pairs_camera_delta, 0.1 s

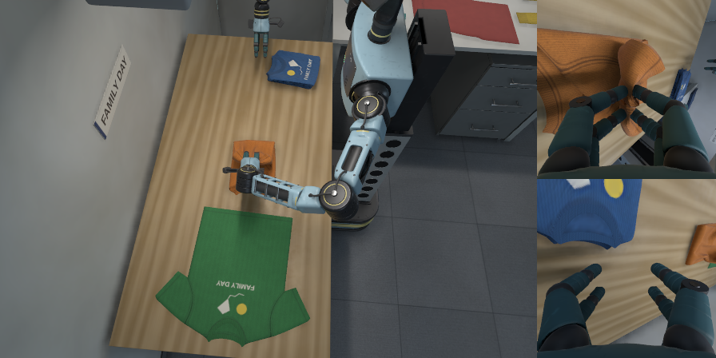R -31 -539 1523, -2 81 58, -4 58 -81, 64, tips 18 -40 131, 19 40 131, -19 40 131, -19 -40 131. L -61 -60 1334, 3 -29 96, 3 -96 -29, 1, tips 19 12 129, 19 -5 127, -19 -7 128, -19 10 130. Base. Camera 2039, 0 -44 -90

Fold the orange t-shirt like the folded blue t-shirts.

R: position x=+0 y=+0 z=+0 grip=+1 thumb thumb_x=+0 thumb_y=+0 thumb_z=+0 index index_x=+0 index_y=+0 index_z=+0 middle middle_x=+0 middle_y=+1 middle_z=+0 ring ring_x=+0 ring_y=-1 ring_z=+0 | L: position x=-1 y=+24 z=+9 rotation rx=+3.5 ry=+0.1 rz=+0.0 grip=-1 thumb thumb_x=+0 thumb_y=-22 thumb_z=-12 index index_x=+0 index_y=+26 index_z=-17 middle middle_x=+0 middle_y=+27 middle_z=-19 ring ring_x=+0 ring_y=-32 ring_z=-21 | base forward=+0 left=+0 turn_left=+0.0
